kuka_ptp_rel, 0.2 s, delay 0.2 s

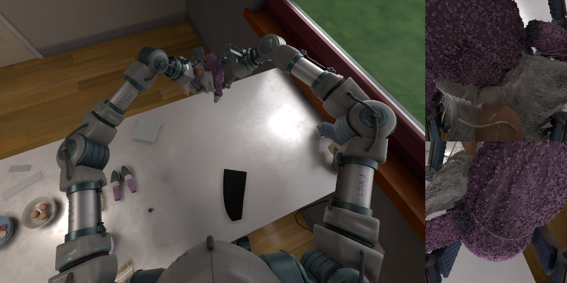R joints 118 31 -105 65 139 -54 110, 708 -90 172, 23 69 -68, 97 -8 24, 78. L joints 100 17 -71 64 -82 62 -46, 706 -40 168, 26 -67 -69, -96 -12 -25, 76. Torso joints 182. Base. Camera 194 -11 706, 42 -5 -91, -12 -99 0

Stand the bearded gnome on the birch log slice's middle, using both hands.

R: GRIP(58.4)
L: GRIP(57.8)
SET_base({forward -3.6, left 8.1, turn_left 0.44})
